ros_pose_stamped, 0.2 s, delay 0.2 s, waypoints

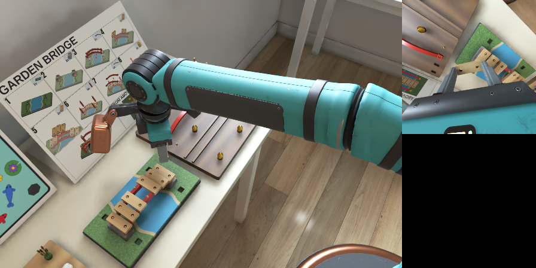R 695 -111 114, 0 1 -100, -55 83 0, 58. Camera 427 311 786, 22 -58 -79, -93 -35 -1
pose: {position: {x: 0.6950, y: -0.1113, z: 0.1137}, orientation: {x: -0.288, y: 0.958, z: 0.003, w: 0.001}}
gripper: {position: 0.0577}

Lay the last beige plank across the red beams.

pose: {position: {x: 0.6976, y: -0.0630, z: 0.1206}, orientation: {x: -0.452, y: 0.892, z: 0.003, w: 0.000}}
gripper: {position: 0.0463}
